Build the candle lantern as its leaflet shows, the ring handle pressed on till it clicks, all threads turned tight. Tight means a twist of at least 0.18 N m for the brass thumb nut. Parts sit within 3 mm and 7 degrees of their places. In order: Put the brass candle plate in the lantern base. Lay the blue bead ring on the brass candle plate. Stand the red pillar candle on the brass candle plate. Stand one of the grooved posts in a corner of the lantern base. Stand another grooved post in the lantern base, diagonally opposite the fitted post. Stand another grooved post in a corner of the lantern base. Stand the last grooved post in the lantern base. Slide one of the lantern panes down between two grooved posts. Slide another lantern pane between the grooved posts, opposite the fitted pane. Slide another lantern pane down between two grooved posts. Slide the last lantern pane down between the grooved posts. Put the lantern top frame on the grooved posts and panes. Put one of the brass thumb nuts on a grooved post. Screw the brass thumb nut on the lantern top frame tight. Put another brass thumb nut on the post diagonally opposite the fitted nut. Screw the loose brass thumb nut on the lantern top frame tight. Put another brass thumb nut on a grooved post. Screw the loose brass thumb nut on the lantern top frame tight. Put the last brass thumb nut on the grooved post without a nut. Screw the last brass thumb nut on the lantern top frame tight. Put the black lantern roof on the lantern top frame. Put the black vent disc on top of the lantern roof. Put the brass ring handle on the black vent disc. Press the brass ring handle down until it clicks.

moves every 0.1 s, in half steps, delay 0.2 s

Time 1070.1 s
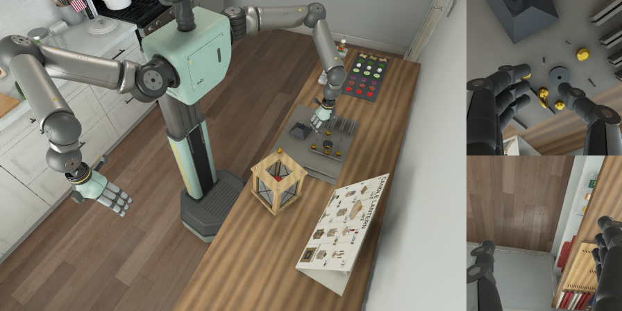C552 R385691359500600500596500473126t500425645i523574647m500574647r477574647e349600422 L595766494500600500592500540035t500527645i523474646m500474647r477475646e577653553

L537524534500430500500
L531522529500436500500
L520514518500458498500
hold
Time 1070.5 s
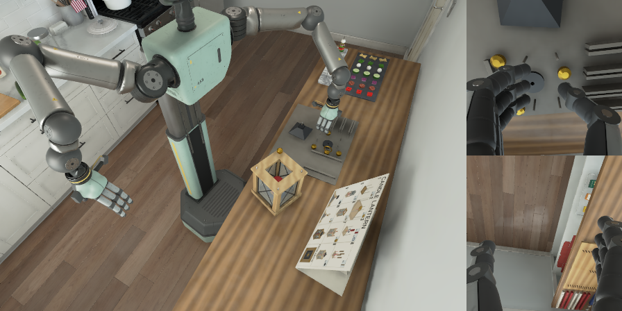C552 R385691359500600500596500473126t500425645i523574647m500574647r477574647e349600422 L604772501500600500554500584035t500527645i523474646m500474647r477475646e576659556

hold
hold
hold
hold
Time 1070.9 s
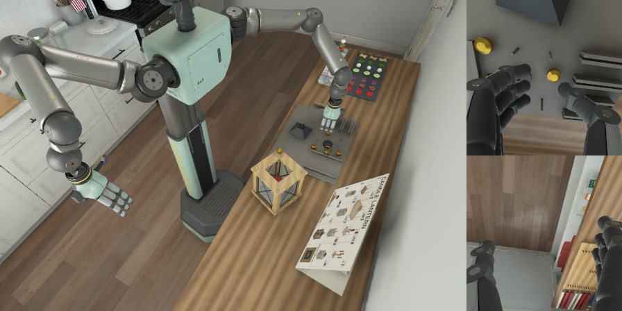C552 R385691359500600500596500473126t500425645i523574647m500574647r477574647e349600422 L605774502500600500543500590035t500527645i523474646m500474647r477475646e576659556

L498500502
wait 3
L509506511498478500500
L520514520498458500500
L520514520500460500500
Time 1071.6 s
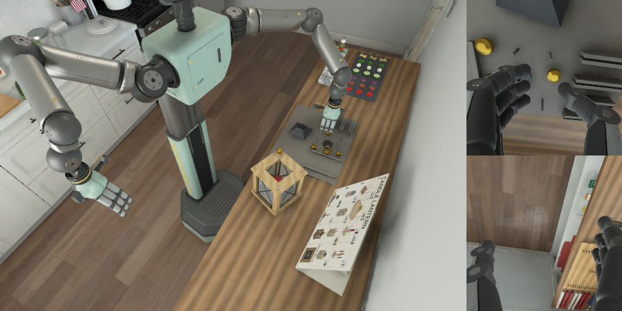C552 R385691359500600500596500473126t500425645i523574647m500574647r477574647e349600422 L605774502501600500544500590035t500527645i523474646m500474647r477475646e576659556

L513510513500472500500
L505504507
L500500504500496500500
hold
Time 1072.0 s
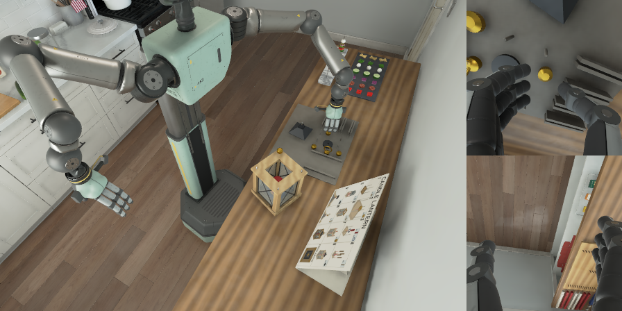C552 R385690359500600500596500473126t500425645i523574647m500574647r477574647e349600422 L609777505501600500519500598035t500527645i523474646m500474647r477475646e576662556

L498498502
L500502502
L498514502
L496530502
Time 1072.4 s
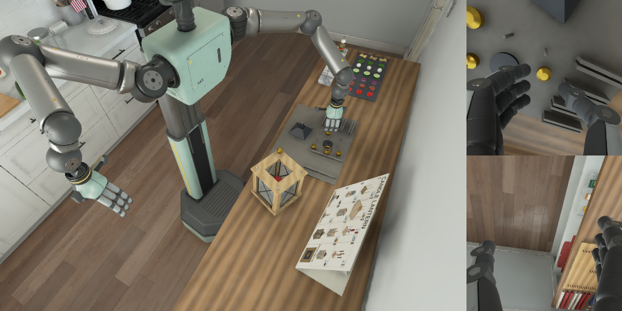C552 R385691359500600500596500473126t500425645i523574647m500574647r477574647e349600422 L609777506500600500517500599035t500527645i523474646m500474647r477475646e576662557

L496542504
L498548502
L498542502
L498528502
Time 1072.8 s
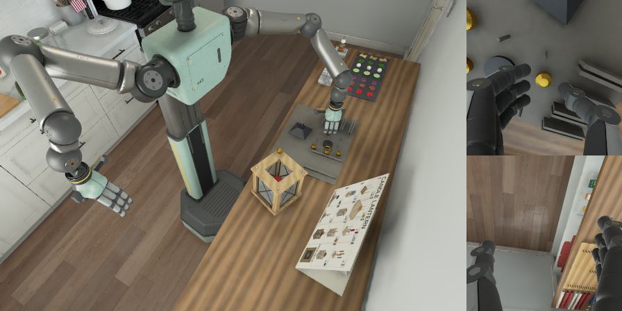C552 R385691359500600500596500473126t500425645i523574647m500574647r477574647e349600422 L609783506500600500517500599035t500527645i523474646m500474647r477475646e575665555

L498514502
hold
hold
L500498502500500502500t500498500i500501500m500502500r500501500
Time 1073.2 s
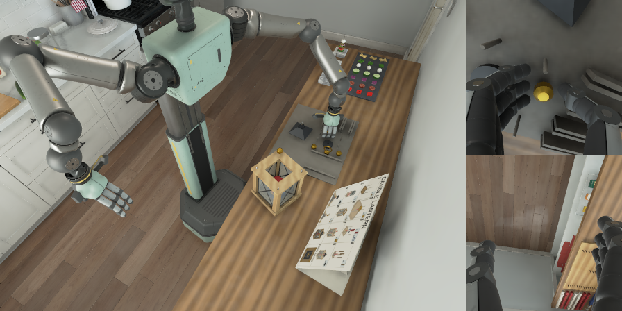C552 R385691359500600500596500473126t500425645i523574647m500574647r477574647e349600422 L609790506500600500517500599035t500527645i523474646m500474647r477475646e575669552

Lt500495500i500504500m500505500r500504500
Lm500505500
Lt500495500i500504500m500505500r500504500
Lt500495500i500504500m500506500r500504500
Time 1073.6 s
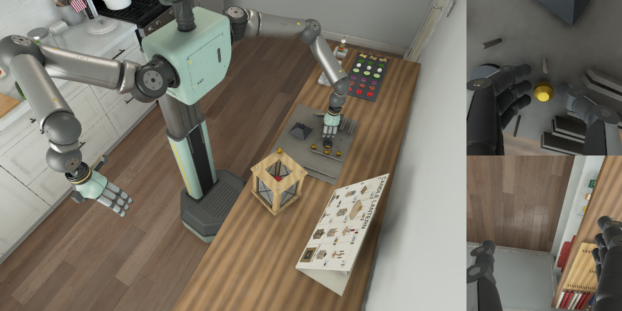C552 R385691359500600500596500473126t500425645i523574647m500574647r477574647e349600422 L609790506499600500517500599030t500525645i523476646m500477647r477476646e575669552

Lt500495500i500504500m500505500r500504500
Lt500495500i500504500m500506500r500504500
Lt500501500i500504500m500501499r500504500
Lt500501500i500504500r500504500
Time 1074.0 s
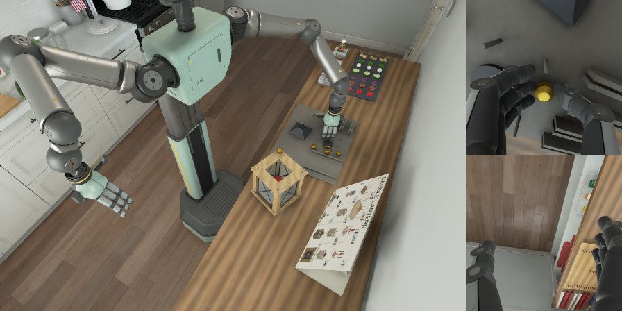C552 R385691359500600500596500473126t500425645i523574647m500574647r477574647e349600422 L609790506499600500517500599021t500520645i523481646m500482647r477481646e575669552

Li500504500m500500499r500504500
Li500504500r500504500
Li500504500r500504500
Li500504500r500504500
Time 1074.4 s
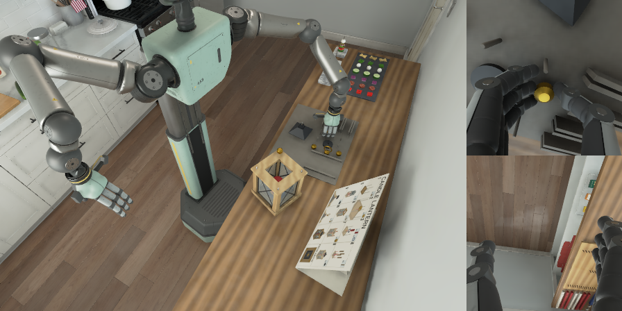C552 R385691359500600500596500473126t500425645i523574647m500574647r477574647e349600422 L609790506499600500517500599021t500521645i523486646m500482646r477486646e575669552

Li500504500r500504500
Li500504500r500505500
Li500504500r500505500
Li500504500r500505500
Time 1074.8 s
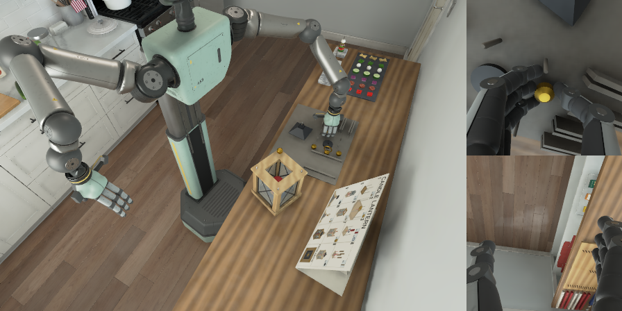C552 R385691359500600500596500473126t500425645i523574647m500574647r477574647e349600422 L609790506499600500517500599021t500521645i523490646m500482646r477489647e575669552

Li500504500r500505500
Lt500497499i500500499m500501500r500502499
Lt500493498i500501499m500503499r500503498
Lt500489496i500502498m500504498r500504497
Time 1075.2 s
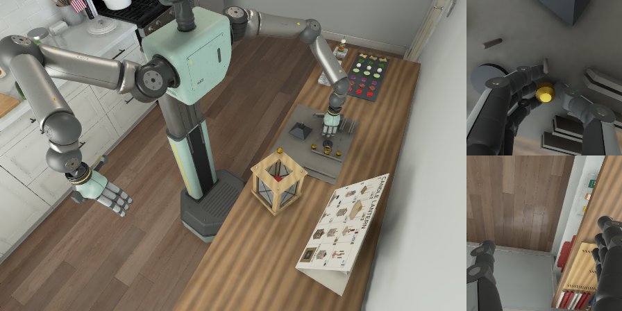C552 R385691359500600500596500473126t500425645i523574647m500574647r477574647e349600422 L609789506499600500517500599022t500522645i523494646m500482646r477492648e575669552

Lm500504499
Lm500504499r500506497
Lt500496499i500500501m500503500r500506498
L498498502m500504499
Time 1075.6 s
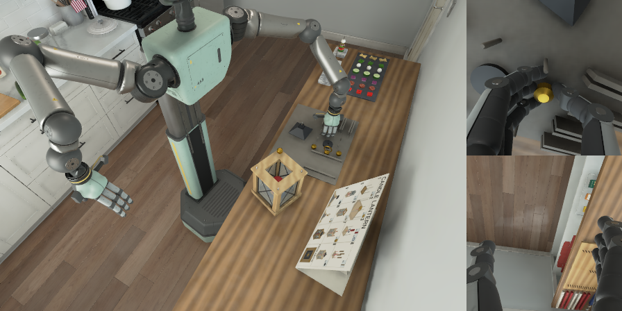C552 R385691359500600500596500473126t500425645i523574647m500574647r477574647e349600422 L609790506499600500517500599017t500518644i523495645m500483646r477491647e575669552

hold
Lr500505498
L500496502
L500482502e504484500
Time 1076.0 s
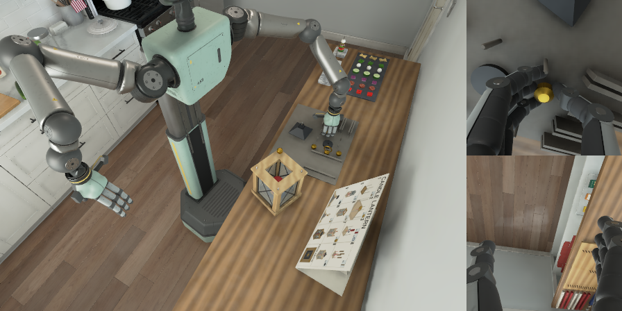C552 R385691359500600500596500473126t500425645i523574647m500574647r477574647e349600422 L609790506499600500517500599017t500519644i523495646m500483646r477492647e575669552

L498464502
L498446502
L498434502
L496426498t500493498i500501499r500506498
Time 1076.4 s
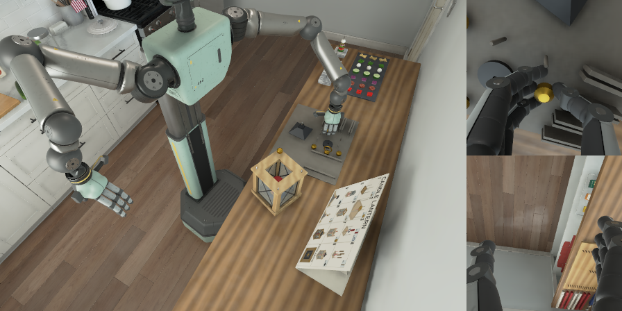C552 R385691359500600500596500473126t500425645i523574647m500574647r477574647e350600422 L609783506500600500517500599017t500519644i523495646m500483646r477492647e576665554

L491426493500496500500m500504499
L484426482500492500500t500492497r500507497
L479430470500490500500i500501500m500505499
L470436459500486500500
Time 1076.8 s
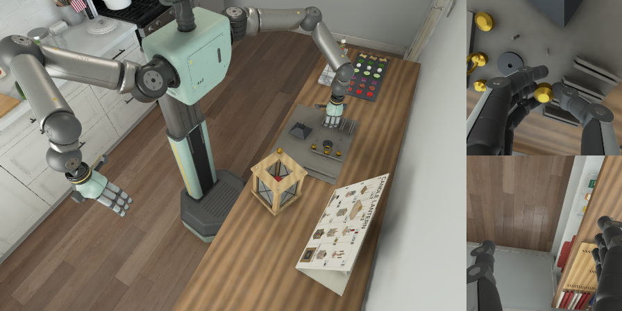C552 R385691359500600500596500473126t500425645i523574647m500574647r477574647e350600422 L607769504500600500515500599017t500518644i523496645m500483646r477491647e575659558

L461440448500482500500m500506498e506474479
L454448439500480500500
L451454430500478500500
L446464424500474500500
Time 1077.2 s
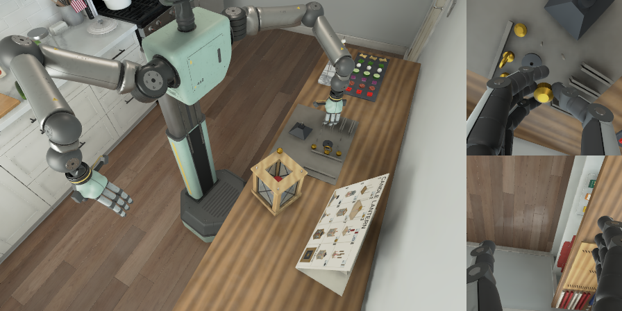C552 R385691359500600500596500473126t500425645i523574647m500574647r477574647e350600422 L601756494501600500504500600017t500518644i523497645m500484646r477492647e576654558

L444470420500474500500e507486436
Re500502498 L441474415500472498500e506474424
Re498500498 L443474415498472498500e503462418
L439474413498472500500e497456413
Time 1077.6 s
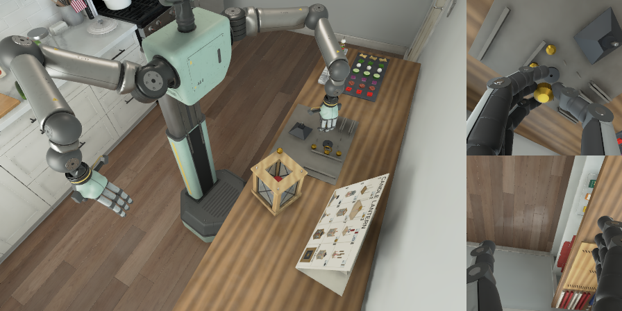C552 R385691359500600500596500473126t500425645i523574647m500574647r477574647e350600422 L590749477501600500485500599016t500518644i523497645m500484646r477492647e578651547

L439474415498470500500e491466411
L439476415498470500500t500494498m500505498e485470410
L440476417498470500500t500496499i500499500m500504499r500506498e479474409
L442476417498472500500e475484411
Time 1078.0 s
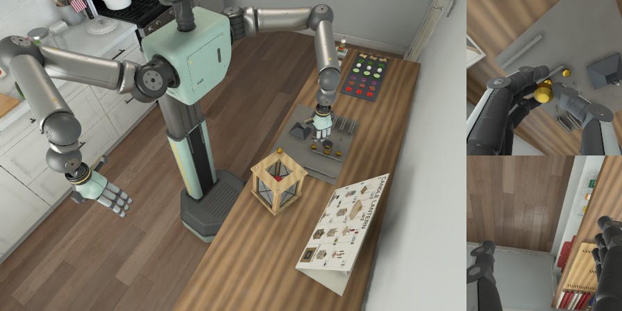C552 R385691358500600500596500473126t500425645i523574647m500574647r477574647e349600422 L575743456502600500462501592017t500518644i523497645m500484646r477492647e577642524

L441476415498472500500t500494498e469480410
L440476417498470500500t500493498m500505498r500507497e463482410
L440474417498470498500t500492497i500501499e461492415
L440476417498472498500e456500417
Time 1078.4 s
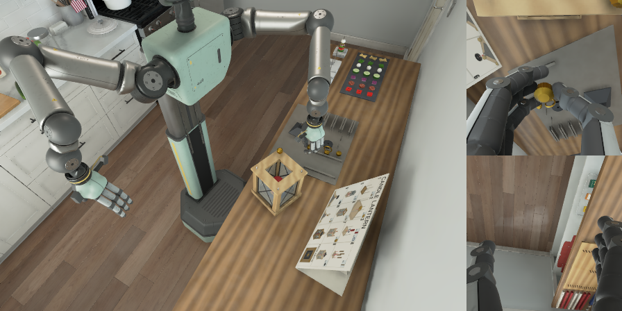C552 R385691358500600500596500473126t500425645i523574647m500574647r477574647e349600422 L563738437503600500443502582017t500519645i523496645m500484646r477492647e570637505

L442478419498474500500i500501500e452500421
L449478428498476500500e451496428
L456480439498478500500e450488436
L468486456498484500500e459484453
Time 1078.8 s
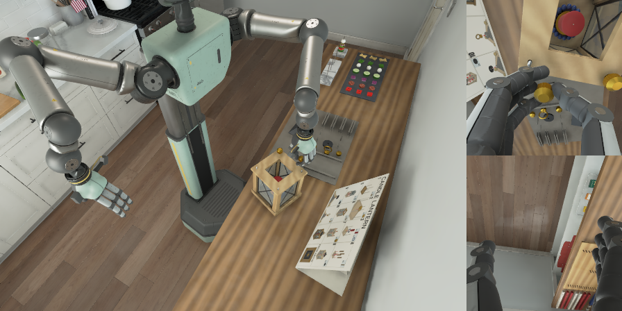C552 R385691358500600500596500473126t500425645i523574647m500574647r477574647e349600423 L550734419504600500428503569017t500518644i523497645m500484646r477492647e560637488

L479490474498490500500
L491494491
L498496500t500495499i500499501m500504499r500506498
hold
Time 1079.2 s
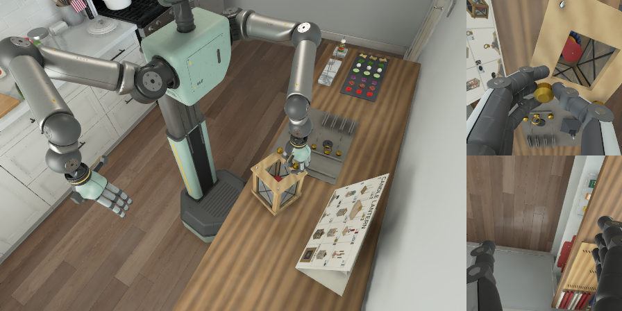C552 R385691358500600500596500473126t500425645i523574647m500574647r477574647e349600423 L545732412504600499422503562017t500518644i523497645m500484646r477492647e555635482

L500498504i500499500
hold
hold
L500498504
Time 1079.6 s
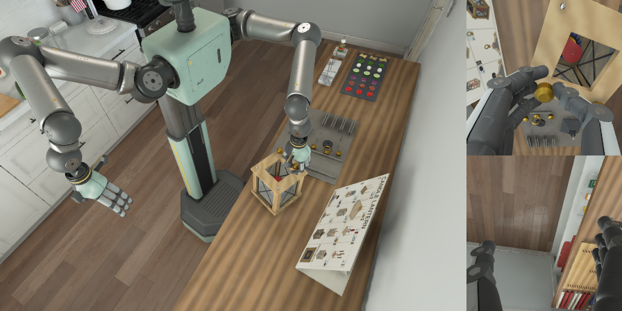C552 R385691359500600500596500473126t500425645i523574647m500574647r477574647e349600423 L546732412504600499422503562017t500519645i523496645m500484646r477492647e554635481

hold
hold
B500500495
B500498482
B500497469
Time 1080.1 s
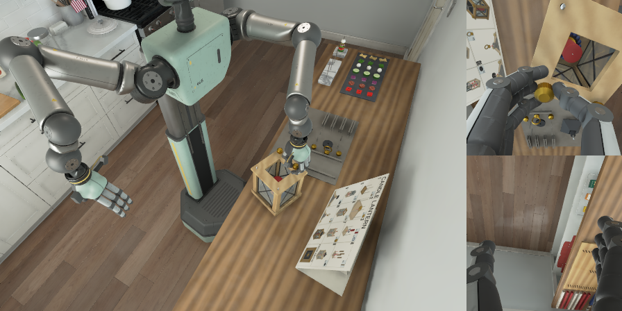C552 R385691358500600500596500473126t500425645i523574647m500574647r477574647e349600423 L546732412504600499422504562017t500519645i523496645m500484646r477492647e555635481

B500496465
L494498501500498498500 B500497476
L500498504
hold
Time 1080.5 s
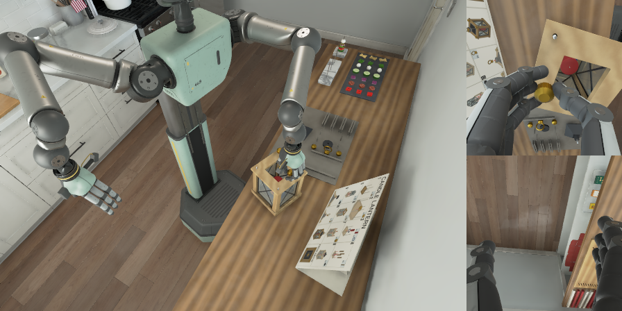C552 R373691362500600500594500466126t500425645i523574647m500574647r477574647e343600429 L538732403504600499427503568017t500519645i523496645m500484646r477492647e552635472

hold
hold
hold
hold
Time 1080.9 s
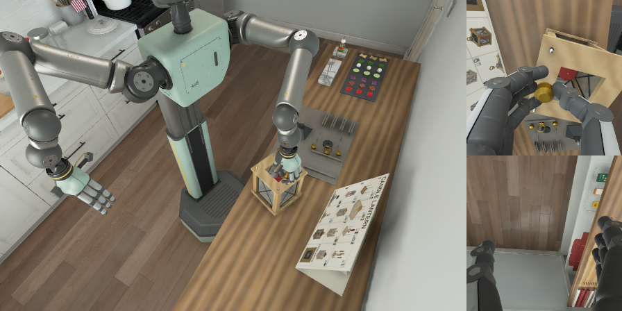C552 R371690363500600500594500465126t500425645i523574647m500574647r477574647e341600430 L536732402504600499427504569017t500519645i523496645m500484646r477492647e551635470

hold
hold
hold
hold
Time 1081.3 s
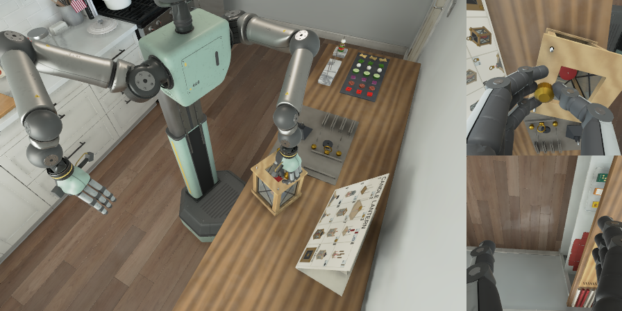C552 R370691363500600500594500465126t500425645i523574647m500574647r477574647e341600430 L535732401504600499427504569017t500519645i523496645m500484646r477492647e551635470

L495500487
L487502468
L484504464
L485504470500500502500
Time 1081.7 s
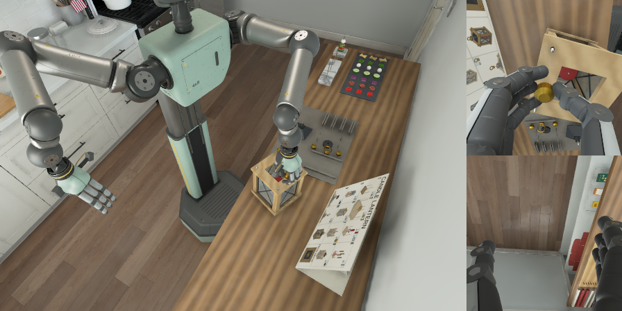C552 R371690363500600500594500465126t500425645i523574647m500574647r477574647e341600430 L536732400504600499427504569017t500519645i523496645m500484646r477492647e550635469

L492502485
L500498498
hold
hold
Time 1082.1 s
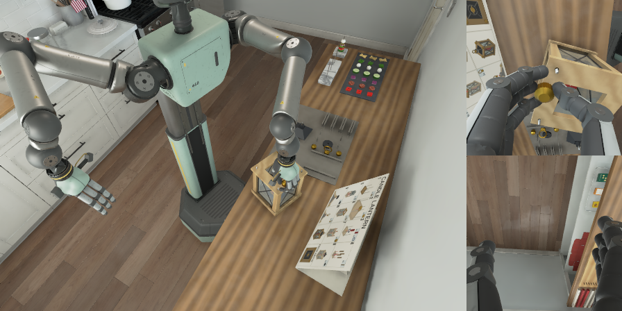C552 R371691363500600500594500465126t500425645i523574647m500574647r477574647e341600430 L533733393503600499427503569017t500519645i523496645m500484646r477492647e544637463

hold
hold
R498500502
L498498502
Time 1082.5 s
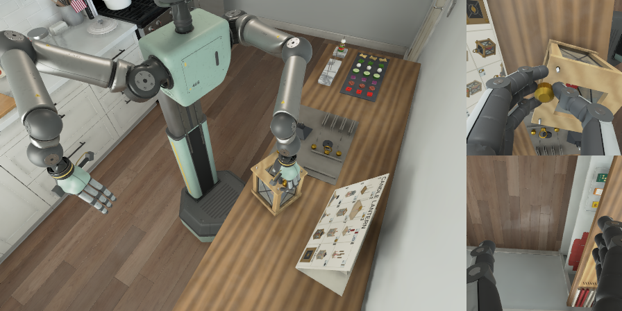C552 R371691363500600500594500465126t500425645i523574647m500574647r477574647e341600430 L533733394503600499427503569017t500519645i523496645m500484646r477492647e544637463

hold
hold
hold
hold
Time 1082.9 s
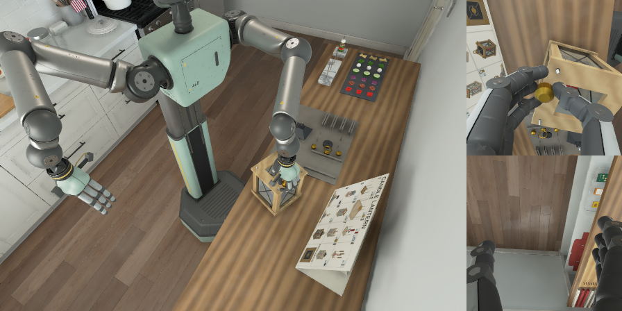C552 R371691363500600500594500465126t500425645i523574647m500574647r477574647e341600430 L533733393503600499427503569017t500519645i523496645m500484646r477492647e543637463

L487504507
L475510507
L471516509
L475518507
